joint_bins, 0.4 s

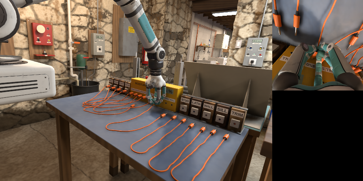R joints 4 51 85 1 38 -64, 696 -41 809, 11 0 -99, 51 86 6, 7, tips 0 -12 145, 14 -4 146, 5 5 143, -5 14 147, -15 -8 148. Torso joints 664. Base. Camera 5 -519 1074, 72 65 -24, 68 -74 6

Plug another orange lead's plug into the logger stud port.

129 125 136 131 113 125 0 128 129 128 128 128 128 128 128 129 128 128 128 128 128 128 128 128 128 128
